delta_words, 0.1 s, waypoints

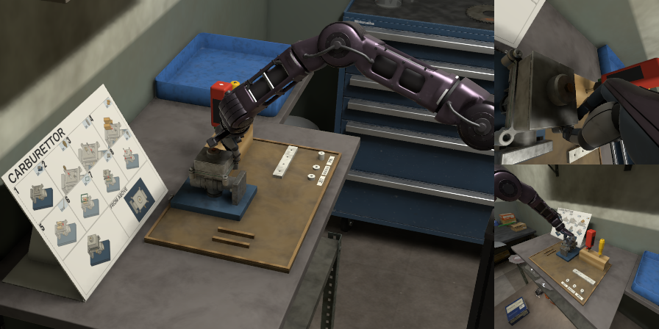R -17 980 1625, 28 95 14, -49 2 87, 1, tips 12 29 104, 13 47 106, 6 37 59, -8 34 53, -18 34 48. Base. Camera 2002, 1 53 85, 100 -1 0

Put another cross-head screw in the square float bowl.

R down 3 close 1t500503500i501497499m500500500r500500500l500500500 B500500500
